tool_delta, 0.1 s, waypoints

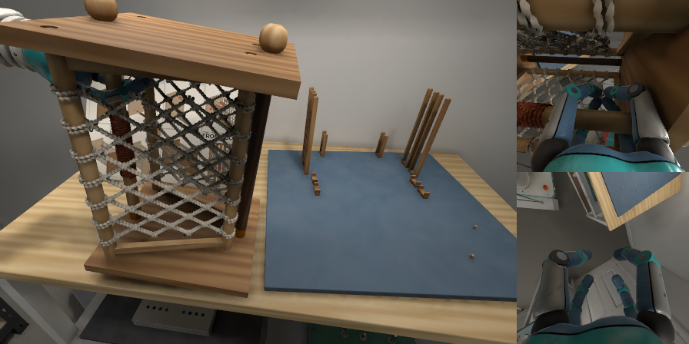R 371 -22 -12, 19 94 29, 95 -25 19, 45, tips 0 -29 123, 29 0 123, 0 29 123, -29 0 123. L -150 79 333, 96 24 -12, 25 -67 70, 10, tips 0 12 119, 11 0 119, 0 -11 120, -7 0 119. Base. Head 37 34. Camera 379, 0 56 83, 100 0 0

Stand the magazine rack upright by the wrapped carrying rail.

R498500500500500501501t500500500i501500500m500500500r500500500 L493508507498499503490t500484489i474500479m500527478r525500478 E499500
